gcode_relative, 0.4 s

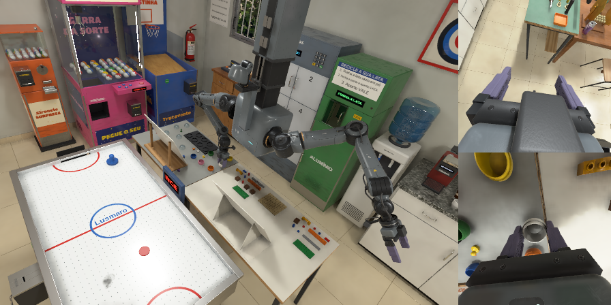R -11 -298 39, -1 0 -100, -9 100 0, 47. L -50 893 454, -10 70 -71, 99 14 0, 94. Base. Camera 968 933 1322, -52 -61 -60, -82 56 13

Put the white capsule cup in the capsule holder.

T1 G91 G1 X2.8 Y-88.3 Z13.9 A0.0 B0.0 C0.0 S41.4
